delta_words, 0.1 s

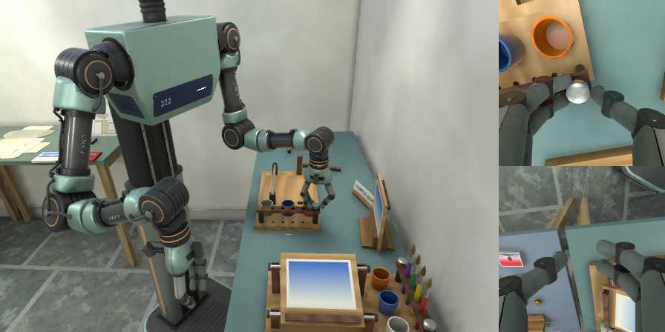R -155 574 496, 10 99 -5, 17 3 99, 29, tips 0 -24 145, 12 23 146, -12 23 146. L 188 664 924, 0 100 1, 93 0 -38, 20, tips 0 18 145, 12 -18 147, -12 -20 148. Base. Camera 767, -3 48 88, 100 6 0

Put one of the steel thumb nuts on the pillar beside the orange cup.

R right 0 open 1t500500500i500500500m500500500 L up 2 ccw 16 open 7t500503500i500496500m500496499 B500500500
